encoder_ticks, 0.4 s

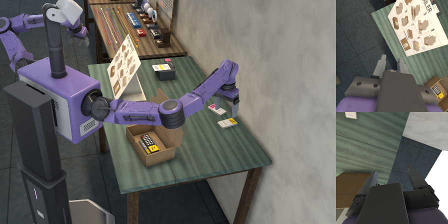R joints 144 74 46 74 -45 -122 46, 480 -599 326, 6 -12 -99, -17 -98 10, 84. L joints 148 70 63 128 -51 -111 104, 448 280 383, 48 14 -87, 26 -97 -2, 34. Torso joints 771. Base. Camera -751 -1070 1229, 68 43 -59, 58 -81 7
3692,2894,2573,2889,1539,663,2568,84,3734,2839,2762,3503,1472,785,3237,34,771,0,0,2048

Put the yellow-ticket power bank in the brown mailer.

3584,2937,2525,2880,1381,954,2576,84,3733,2839,2762,3502,1472,785,3237,34,771,0,0,2048
